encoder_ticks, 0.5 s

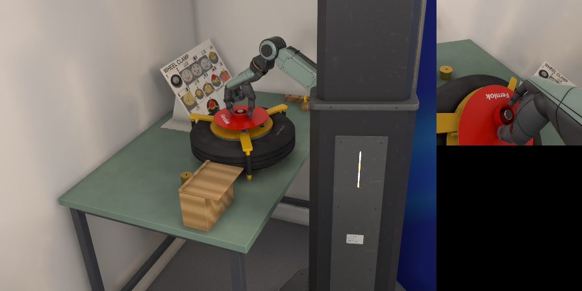R joints -61 -9 126 7 -81 -11, 240 384 923, 0 0 -100, 29 96 0, 31, tips 19 22 149, 21 88 150, 8 54 76, -13 52 67. Torso joints 723. Base. Camera -1329 93 1647, 86 21 -47, 19 -98 -8
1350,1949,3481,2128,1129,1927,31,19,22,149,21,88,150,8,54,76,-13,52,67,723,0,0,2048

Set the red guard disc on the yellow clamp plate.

1351,1948,3480,2128,1130,1926,33,19,20,149,20,89,150,8,54,76,-13,52,67,723,0,0,2048
